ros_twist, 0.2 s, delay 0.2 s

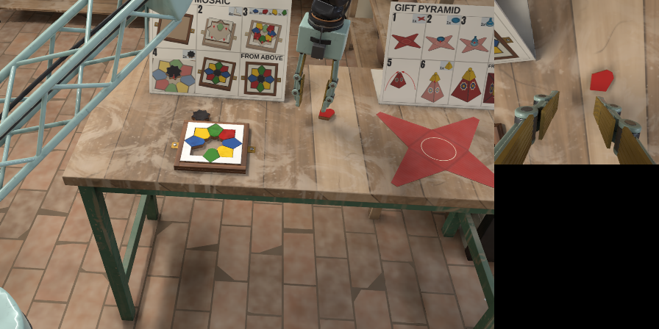R 834 -636 78, -1 2 -100, -25 -97 -1, 62. Base. Camera -282 -487 909, 71 2 -70, 5 -100 3

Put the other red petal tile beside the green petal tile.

twist: {linear: {x: 0.032, y: -0.072, z: -0.037}, angular: {x: 0.00, y: -0.05, z: 0.07}}
gripper: {position: 0.062}
cmd_vel: {linear: {x: 0.000, y: 0.000}, angular: {z: 0.00}}
